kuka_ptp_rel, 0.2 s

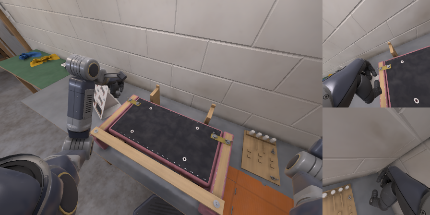R joints 45 66 -9 61 -9 -94 26, 513 -632 358, -1 0 -100, 37 -93 -1, 13, tips 18 27 106, 17 67 107, 6 44 74, -10 40 66, -21 39 60. L joints 38 51 -29 104 30 -108 9, 518 281 358, 0 0 -100, -100 0 0, 4, tips 18 -33 106, 18 -61 108, 6 -44 74, -10 -41 66, -22 -39 60. Torso joints 717. Base. Camera 111 11 756, 66 11 -75, 16 -99 0

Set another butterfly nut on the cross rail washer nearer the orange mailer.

R: PTP_REL {A1 0.10, A2 -0.90, A3 -0.14, A4 0.57, A5 0.03, A6 0.32, A7 0.17}
R: GRIP(13.6)
L: PTP_REL {A1 0.16, A2 -0.90, A3 -0.20, A4 0.31, A5 -0.43, A6 0.49, A7 -0.28}
SET_torso({t1 -18.3})
